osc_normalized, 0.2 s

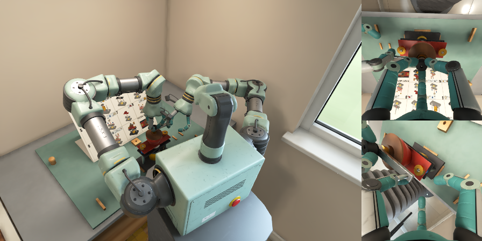R 422 -122 183, -12 56 -82, 18 -80 -57, 55, tips 0 -36 138, 30 18 137, -31 18 137. L 412 -17 242, 0 -1 -100, -71 70 0, 17, tips 0 16 145, 13 -9 146, -17 -9 147. Base. Camera -292 333 986, 61 -43 -67, -52 -85 6

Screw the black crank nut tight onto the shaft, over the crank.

[0.000, 0.000, 0.000, 0.000, 0.000, 0.000, 0.21, 0.000, 0.000, 0.000, 0.000, 0.000, 0.000, 0.000, 0.000, 0.000, 0.003, -0.002, 0.001, 0.001, 0.000, 0.095, 0.74, 0.003, 0.061, 0.026, 0.092, -0.034, 0.042, -0.111, -0.051, 0.057, 0.000, 0.000, 0.000]
